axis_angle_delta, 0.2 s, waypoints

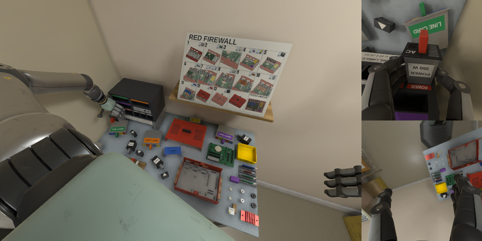R 383 -270 1329, 0 0 -100, 0 100 0, 126, tips 0 -75 145, 23 74 147, 0 74 147, -23 74 147. L 386 745 1007, 28 6 -96, -29 96 -2, 49, tips 0 31 144, 23 -35 147, 0 -35 147, -23 -36 147. Base. Camera 118 46 1653, 53 36 -77, 56 -83 0

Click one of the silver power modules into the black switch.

right position: 0.0 0.0 0.0
left position: 0.1 0.0 0.0; rotation: 0.05 -0.99 -0.11 0.1; gripper: 3.6; index: 0.0 0.0 0.0; middle: 0.0 0.0 0.0
base: 0.0 0.0 0.0
